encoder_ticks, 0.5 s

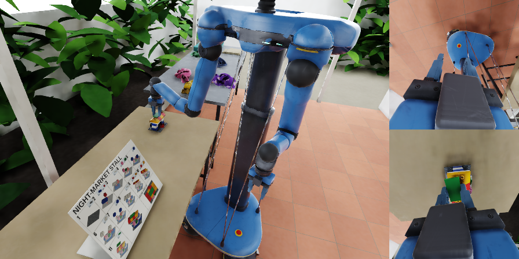R joints 89 8 102 1 -110 -116, 88 -611 131, 1 0 -100, 45 -89 0, 31. L joints 4 -27 136 0 -109 -5, 260 230 146, 0 0 -100, 0 -100 0, 50. Torso joints 715. Base. Camera 967 424 898, -65 -52 -55, -65 76 5
3062,2134,3207,2054,801,729,31,2098,1742,3598,2047,803,1997,50,715,0,0,2048

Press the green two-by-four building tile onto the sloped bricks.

3106,2181,3119,2053,844,725,0,2098,1743,3598,2046,803,1996,50,715,0,0,2048
